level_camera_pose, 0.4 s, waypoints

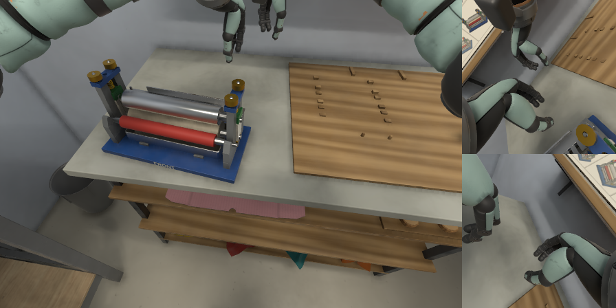R 87 197 508, 0 100 0, -39 0 92, 31, tips 13 18 104, 18 61 105, 4 61 105. L 3 198 413, 0 100 1, -29 0 -96, 31, tips 13 -17 104, 18 -61 106, 3 -61 105. Base. Head 0 34. Camera 401, 0 78 62, 100 0 0
R522549377500600500461500592031t500500500i500500500m500500500 L501549353500600501471500404031t500500500i500500500m500500500 B500500500 E500500

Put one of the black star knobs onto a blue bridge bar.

R521549377500600499461501592031i500500499 L500549353500600501471501404031i500499499 B503484476
